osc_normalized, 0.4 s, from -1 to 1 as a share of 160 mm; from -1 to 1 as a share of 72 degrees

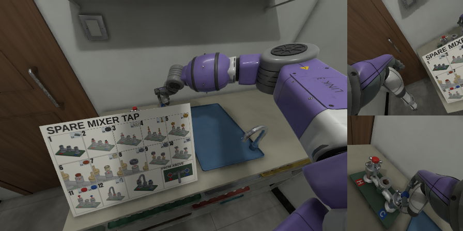R 632 -188 117, 0 0 -100, 100 9 0, 8, tips 18 30 106, 18 62 107, 7 45 63, -10 43 56. L 401 291 319, 0 0 -100, -100 0 0, 96, tips 15 12 123, 21 -106 124, 4 -106 125, -13 -107 122. Base. Head -24 41. Camera 158 -34 485, 69 -31 -66, -41 -91 0

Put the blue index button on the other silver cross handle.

[0.000, 0.000, 0.000, 0.000, 0.000, 0.000, 0.73, 0.000, -0.045, 0.012, -0.004, 0.045, 0.013, 0.000, 0.000, 0.000, 0.000, -0.009, 0.005, 0.000, 0.000, 0.000, 0.000, 0.000, 0.000, -1.00, 0.000, 0.000, 0.000, 0.000, 0.000, 0.000, 0.000, 0.000, 0.000, 0.000, 0.000, 0.000, 0.000, 0.000, 0.000, 0.000, 0.000]
